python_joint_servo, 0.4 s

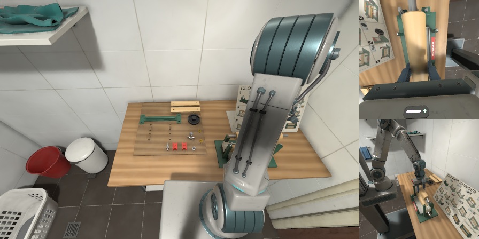R joints -1 23 -41 128 25 37 30, 374 -217 968, 0 0 -100, -100 -3 0, 41. Torso joints 562. Base. Camera -1 151 1567, 62 1 -78, 2 -100 0
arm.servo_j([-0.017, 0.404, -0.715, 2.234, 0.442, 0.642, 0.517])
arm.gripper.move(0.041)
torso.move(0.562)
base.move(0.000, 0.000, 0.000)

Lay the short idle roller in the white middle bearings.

arm.servo_j([0.018, 0.437, -0.680, 2.240, 0.482, 0.608, 0.482])
arm.gripper.move(0.031)
